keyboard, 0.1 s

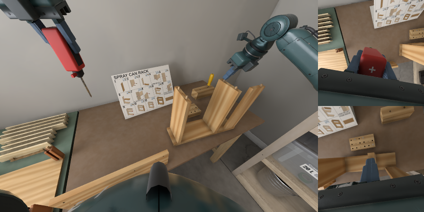R 317 228 461, -15 92 37, 92 -1 40, 0. L -263 78 334, 0 96 26, 100 0 1, 42. Base. Head 0 42. Camera 571, 0 67 74, 100 0 0

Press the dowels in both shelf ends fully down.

R> f2 L> x10
